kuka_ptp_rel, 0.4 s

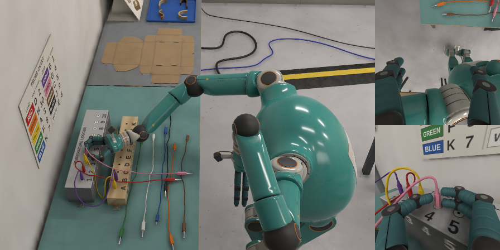R joints 93 39 -87 62 -61 -28 -118, 794 -32 112, 86 51 1, 51 -86 0, 13, tips 0 -16 130, 12 14 130, -12 15 130. L joints 115 106 -32 132 -33 116 -17, 224 291 350, 0 0 -100, 0 -100 0, 126, tips 0 75 145, 12 -74 147, -12 -74 147. Torso joints 412. Base. Camera 348 1209 1449, 3 -73 -69, -100 -4 0

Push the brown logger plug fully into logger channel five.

R: PTP_REL {A1 -0.15, A2 0.69, A3 -0.08, A4 1.27, A5 0.80, A6 -0.39, A7 -0.91}
R: GRIP(22.2)
R: SET_thumb({thumb_x 0.0, thumb_y 0.5, thumb_z -1.3})
R: SET_index({index_x 0.0, index_y 0.0, index_z 0.1})
L: PTP_REL {A1 -0.08, A2 0.00, A3 -0.04, A4 0.03, A5 -0.06, A6 -0.06, A7 -0.05}
